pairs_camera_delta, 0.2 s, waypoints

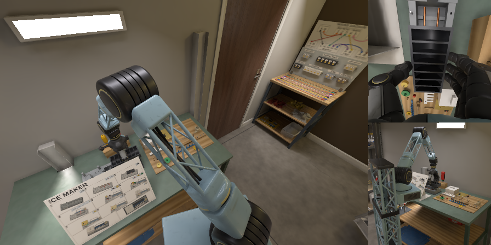R -394 213 927, 1 73 68, -53 -58 62, 81, tips 0 -54 176, 30 50 178, 0 50 178, -30 50 178. Base. Camera 928, 0 -73 -69

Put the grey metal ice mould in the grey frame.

position x=-15 y=+5 z=-8 rotation rx=+0.0 ry=-0.2 rz=+0.2 grip=-16 thumb thumb_x=+0 thumb_y=+17 thumb_z=-2 index index_x=+0 index_y=-11 index_z=-1 middle middle_x=+0 middle_y=-11 middle_z=-1 ring ring_x=+0 ring_y=-11 ring_z=-1
